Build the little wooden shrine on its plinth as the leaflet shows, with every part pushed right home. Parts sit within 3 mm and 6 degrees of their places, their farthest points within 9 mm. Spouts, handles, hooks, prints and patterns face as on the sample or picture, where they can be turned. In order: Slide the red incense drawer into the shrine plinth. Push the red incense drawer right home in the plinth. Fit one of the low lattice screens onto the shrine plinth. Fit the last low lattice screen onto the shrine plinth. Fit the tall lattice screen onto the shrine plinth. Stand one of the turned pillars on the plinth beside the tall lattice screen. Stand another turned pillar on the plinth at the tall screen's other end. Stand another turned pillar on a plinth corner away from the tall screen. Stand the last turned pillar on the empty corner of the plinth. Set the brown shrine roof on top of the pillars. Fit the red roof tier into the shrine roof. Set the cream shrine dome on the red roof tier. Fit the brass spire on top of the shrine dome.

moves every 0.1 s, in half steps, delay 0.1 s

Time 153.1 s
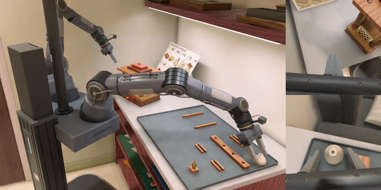C525 R622673460539579452422500437064e529593475 L453635668550586502496504400000e376541622

R497508500
R497500500
hold
R498498499500500500460
R497498500500500500460
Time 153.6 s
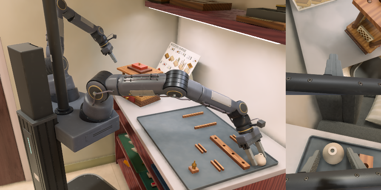C525 R622676460539579452422500437064e530595475 L453635668550586502496504400000e376541622

R497498500500500500460
hold
hold
R497496500500500500460
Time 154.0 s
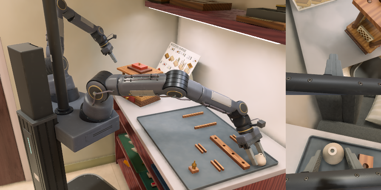C525 R622676460538579452422500437050e530595475 L453635668550586502496504400000e376541622

R497494500500500500490
R497482500500500500490
R497470500500500500490
R498462499
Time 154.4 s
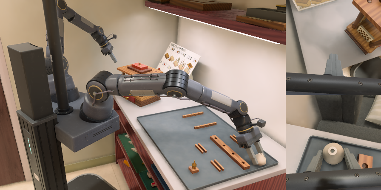C525 R622675460538579452422500437049e530594475 L453635668550586502496504400000e376541622

R498464499
R497478500
R497490500
hold
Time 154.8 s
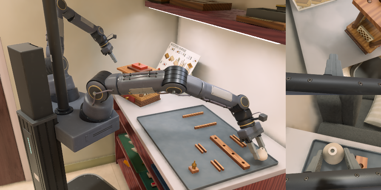C525 R622669460538579452422500437049e529591474 L453635668550586502496504400000e376541622

hold
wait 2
R493492509
R485490522500496500500
R471492546500490500500
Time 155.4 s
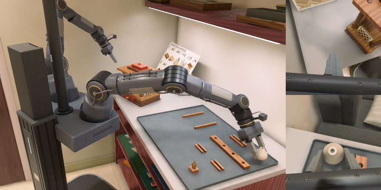C525 R621668461538579452422500437049e528590475 L453635668550586502496504400000e376541622

R456496568500486500500
R447498583500482500500e482456501
R442498589502476501500
R438496591502474501500
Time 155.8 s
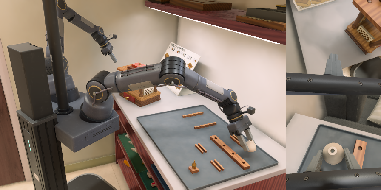C525 R613668474543579456429500429049e525581475 L453635668550586502496504400000e376541622

R438492591502472501500
R436490590502470501500
R433486590502466501500
R433480590502466501500e479464507
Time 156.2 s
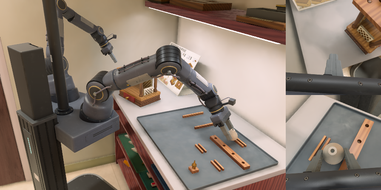C525 R600666494551579467446500416049e521571477 L453635668550586502496504400000e376541621

R435476589500464500500e479466504
R433474587500464500500
R431472586502462501500
R433470584502462501500
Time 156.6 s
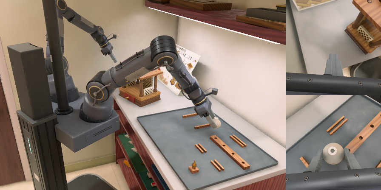C525 R585662514558579482471500404049e516562478 L453635668550586502496504400000e376541621

R433468584500464500500
R431466583500464500500e480472512
R431464580500464500500e477474510
R431462580500462500500e476472511
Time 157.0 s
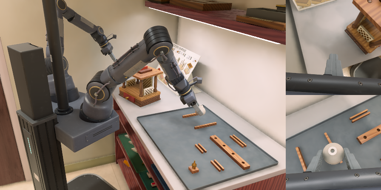C525 R571655533561580499499500400049e511555481 L453635668550586502496504400000e377541622

R431462580500464500500
R431460580502464501500
R428458581502464501500
R428456581500466500500
